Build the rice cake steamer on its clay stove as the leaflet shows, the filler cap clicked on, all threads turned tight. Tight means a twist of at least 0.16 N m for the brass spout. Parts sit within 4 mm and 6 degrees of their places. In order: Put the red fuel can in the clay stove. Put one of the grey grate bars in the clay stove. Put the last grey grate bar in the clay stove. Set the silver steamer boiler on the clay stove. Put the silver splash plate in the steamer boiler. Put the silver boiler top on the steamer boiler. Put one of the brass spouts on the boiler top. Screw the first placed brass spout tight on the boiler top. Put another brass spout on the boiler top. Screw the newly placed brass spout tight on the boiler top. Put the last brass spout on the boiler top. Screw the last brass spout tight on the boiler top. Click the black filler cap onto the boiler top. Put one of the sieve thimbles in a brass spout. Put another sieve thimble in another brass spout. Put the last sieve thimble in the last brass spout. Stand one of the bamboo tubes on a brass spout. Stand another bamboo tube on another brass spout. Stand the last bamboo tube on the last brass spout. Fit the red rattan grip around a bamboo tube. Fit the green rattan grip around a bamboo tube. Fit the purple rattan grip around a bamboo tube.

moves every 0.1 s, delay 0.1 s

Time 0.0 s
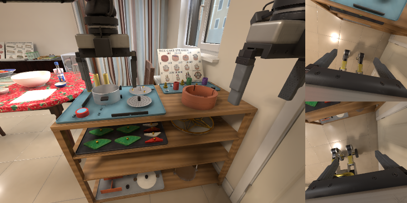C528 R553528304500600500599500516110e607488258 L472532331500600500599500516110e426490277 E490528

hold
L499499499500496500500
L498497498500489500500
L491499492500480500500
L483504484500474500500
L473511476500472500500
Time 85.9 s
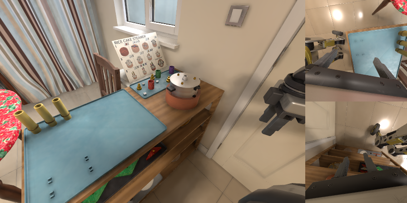C541 R585575308500600500454500411044e625528245 L417555276500600500468500595110e379501218 E478540

B500500427
B500500425
B500500422
R501500500 B500500420
B500500418
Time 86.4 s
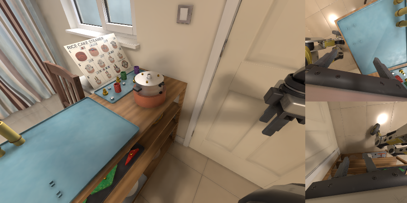C541 R585575308500600500454500411044e624528248 L417555276500600499468501595110e379501215 E478540

B500500416
B500500414
B500500414
B500500414
B500500413
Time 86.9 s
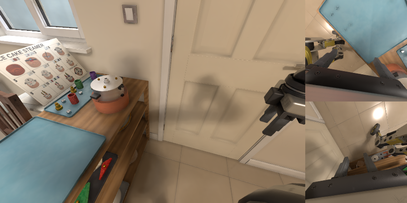C541 R585575308500600500454500411044e625528244 L417555276500600499468501595110e379501219 E478540

B500500413
B500500413
B500500414
B500500415
B500500416
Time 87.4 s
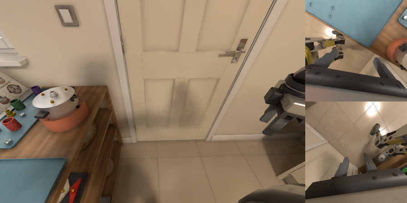C541 R585575308500600500454500411044e624528248 L417555276500600499468501595110e379501215 E478540

B500500418
B500500420
B500500423
B500500426
B500500428
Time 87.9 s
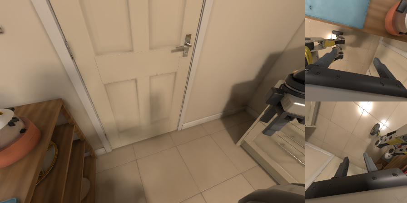C541 R585575308500600500454500411044e624528248 L417555276500600499468501595110e379501215 E478540

B500500431
B500500435
B500500439
R499500500 B500500443
B500500447
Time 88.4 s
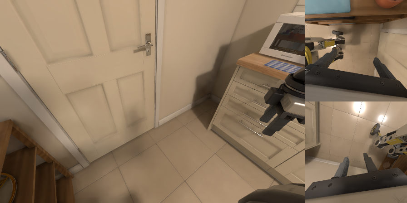C541 R585575308500600500454500411044e624528248 L417555276500600499468501595110e379501215 E478540

B500500452
B500500456
B500500461
B500500466
B500500471
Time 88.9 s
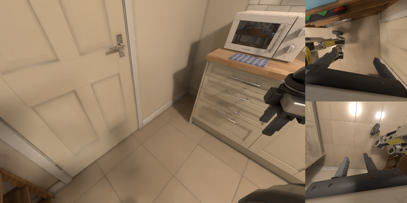C541 R585575308500600500454500411044e624528248 L417555276500600499468500595110e379501215 E478540

R500500501 B500500476
L499500499 B500500481
B500500487
R499500500 B500500492
B501500498
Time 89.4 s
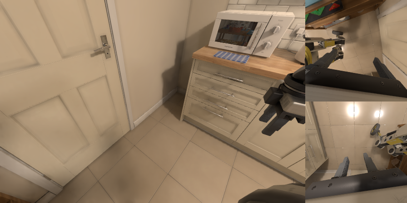C541 R585575308500600500454500411044e624528249 L417555276500600500468500595110e379501215 E478540

B505500506
B511500517
B519500527
R499500501 B526501537
L499500500 B533502546
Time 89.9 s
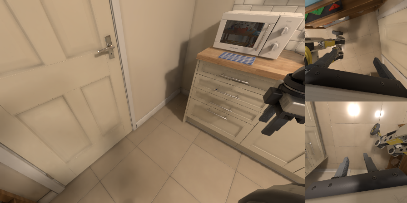C540 R584575308500600500454500411044e623528253 L416555276500600500468500595110e378501214 E478540

R499500501 B539502555
R499500501 B544502562
B547503568
B551504573
R499499500 B554504577
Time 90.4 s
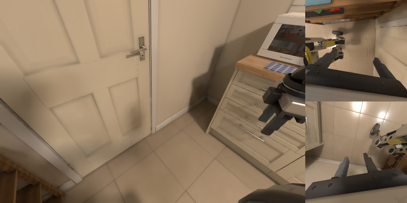C541 R584575308500600500454500411044e622528255 L416555276500600500468500595110e377502213 E478540

L499501500 B556504580
B556504581
B556504580
B555504578
B553504576
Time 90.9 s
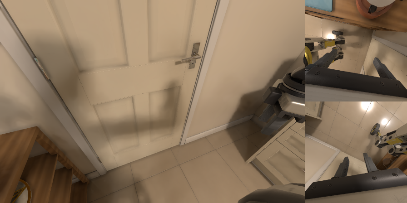C541 R584575308500600499454499411044e622528256 L416555276500600500468500595110e378502213 E478540

B550504572
B546503566
B541502559
B536501551
B530501543
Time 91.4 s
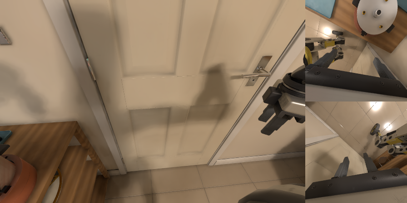C541 R584575308500600499454499411044e623527253 L416555276500600500468500595110e378502214 E478540

B523501533
R501500499 L501499500 B516501523
L501499500 B509500513
R501500499
R501500499 L501500500
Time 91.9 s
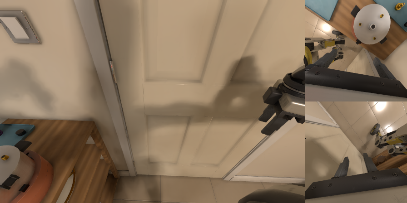C541 R584575308500600499454500411044e625527249 L417555276500600500468500595110e379501214 E478540

hold
hold
hold
E506500
E524498
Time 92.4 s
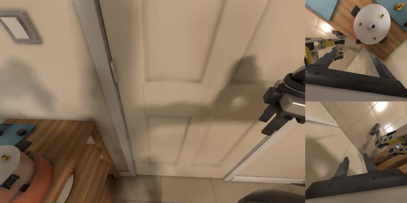C541 R584575308500600500454500411044e624527249 L417555276500600500468500595110e379501215 E479540

E552495
E585491
E615488
E638486
E651484
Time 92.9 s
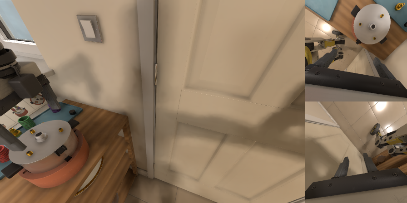C538 R610576262500600500419500441044e620528191 L446556307500600500513500599110e385502269 E505538

E654484
E647485
E629487
E602489
E568493
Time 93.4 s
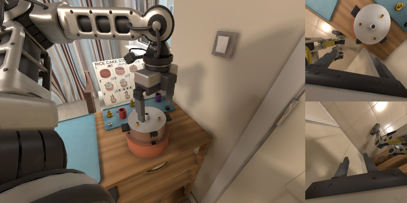C534 R605577182500600500400500507044e567530122 L508557323500600500574500567110e437504333 E545534

hold
hold
hold
hold
hold
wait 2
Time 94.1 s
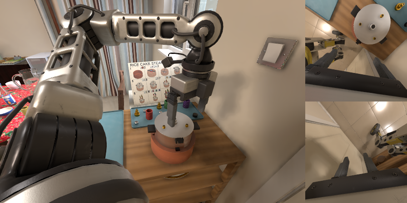C533 R595578164500600500403500524044e547530111 L525558320500600500585500553110e457504342 E555533

L501500512500497500460
L503502525500494500460
L505510539500494500460
L506518548500494500470e500518507
L507524552500494500500e502519508
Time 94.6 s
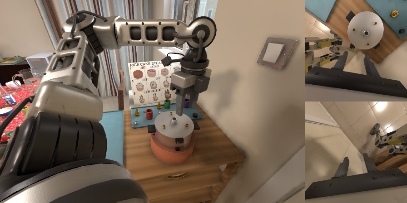C533 R595578164500600500403500524044e547530111 L527561332500600500581500559040e456507343 E555533

L507526552500494500500e505520508
L507526552501494500500e507518507
L507526552501494500500e510512505
L507526553501494500500
L507526553501494500500
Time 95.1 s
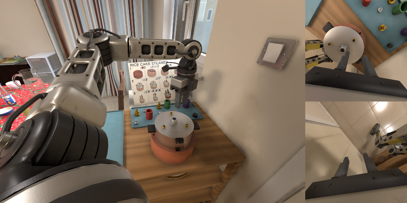C533 R595578164500600500403500524044e547530111 L531574360499600499573501568040e459516347 E555533

L507526552501494499500
L508526552501494499500
L508527552501494499500
L508530549501494499500
L506535541501495500500
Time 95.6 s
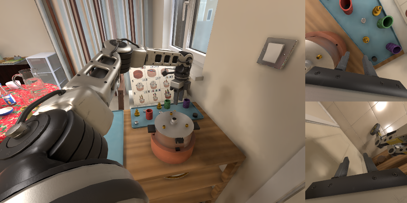C533 R595578164500600500403500524044e547530111 L535590390500600499564501577040e477524349 E555533

L505538532501496500500
L504533519
L503524508
L502512502
hold
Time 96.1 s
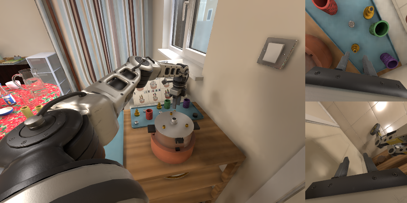C533 R595578164500600500403500524044e547530111 L536605399500600499561501579040e488534348 E555533

hold
hold
L497509499
L495518499
L496522499
L499521499
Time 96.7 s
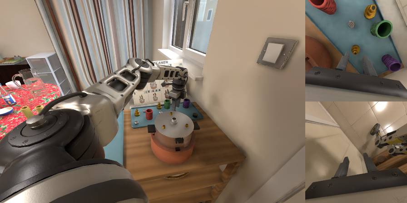C533 R595578164500600500403500524044e547530111 L535609399500600500561500579040e487536348 E555533

L500520499
L500517500
L500510501
hold
hold
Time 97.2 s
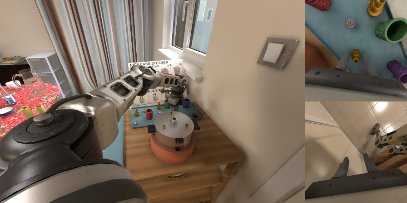C533 R595578164500600500403500524044e547530111 L534618399500600500561500579040e489541347 E555533

hold
L500500500500500500460
hold
hold
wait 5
L500493500
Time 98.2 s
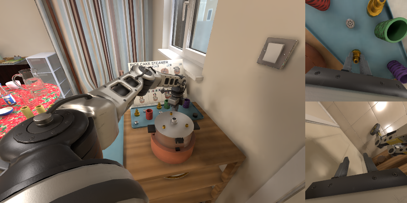C533 R595578164500600500403500524044e547530111 L535618399500600500561500579020e489541348 E555533

L500482500500499500500
L500468499500496500500
L498456497500493500500e487471503
L495452489500491500500
L490454477500490500500
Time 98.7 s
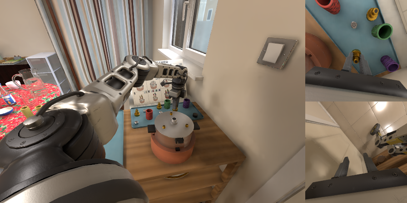C533 R595578164500600500403500524044e547530111 L534600397500600500554500584020e482529349 E555533

L485460467499491500500e454479501
L483463462499492500500e452487498
L482466459499492500500
L481468457499492500500
L481473457499492500500
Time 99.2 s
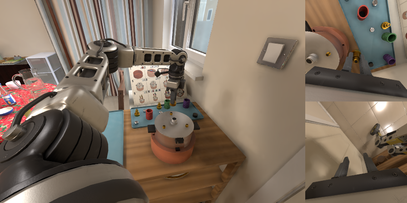C533 R595578164499600500403500524044e547530111 L525583379500600500541500591020e462522349 E555533

L481479457500491501500
L484491465500492501500
L491504479
L496510491
L499507497499500500500
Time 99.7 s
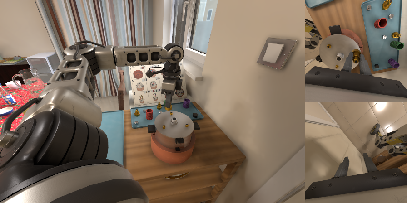C533 R595578164500600500403500524044e547530111 L518577362500600501530499595020e448524346 E555533

hold
hold
hold
L502500499
L504500498
L505500498
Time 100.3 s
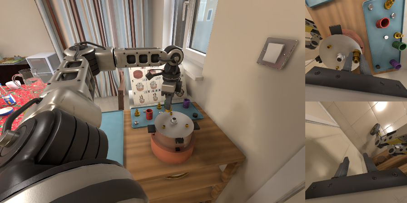C533 R595578164500600500403500524044e547530111 L518579362500600500530500595020e447525346 E555533

L505500498
L505500498
L505501498500500501500
L504502498
L503503499
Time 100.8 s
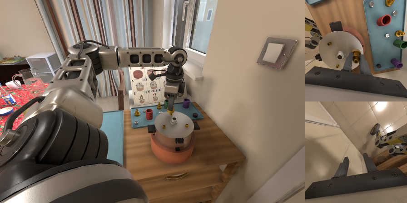C533 R595578164500600500403500524044e547530111 L521579361499600500530500595020e450524347 E555533

L502504499
L501505500
L500505500
L500505500
L500505500
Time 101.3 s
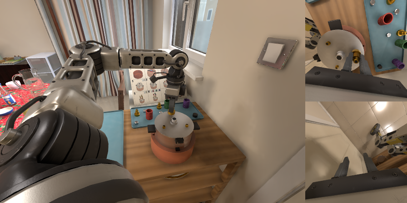C533 R595578164500600500403500524044e547530111 L521582360499600500530500595020e451524347 E555533

L500505500
hold
hold
L499502500500522500500e499497499
L499502500499544500500
L500502500499554500500
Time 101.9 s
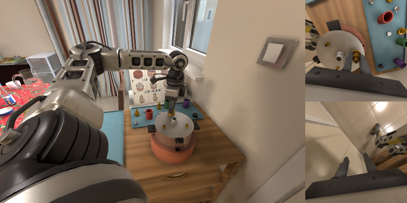C533 R595578164500600500403500524044e547530111 L521582360499600500550500587020e451523347 E555533

L500502500499555500500
L499502500499555500500
L499502500499555500500
L499502500499555500500e500499500
L499502499499555500500
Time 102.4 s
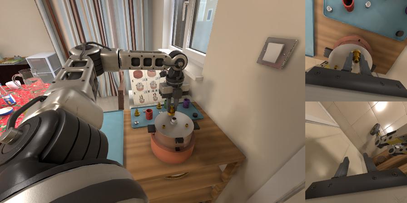C533 R595578164500600500403500524044e547530111 L521582360500600500599500514020e451525347 E555533

L500502499499555500500
L499502500499554501500
L499502500499554501500
L499502500500551500500e501500500
L499501500500533500500
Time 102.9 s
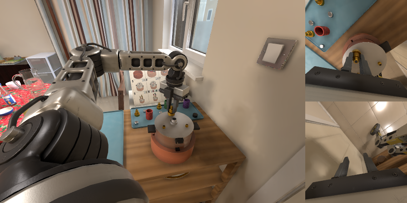C533 R595578164500600500403500524044e547530111 L522583360500600500557500418020e450525347 E555533

hold
hold
hold
L499502500500500501520
hold
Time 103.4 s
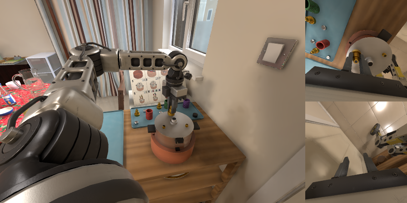C533 R595578164500600500403500524044e547530111 L521583360500600500541500409020e450525347 E555533

hold
hold
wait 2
L501499500500487500500
L501499500500464500500
L500499500500448500500
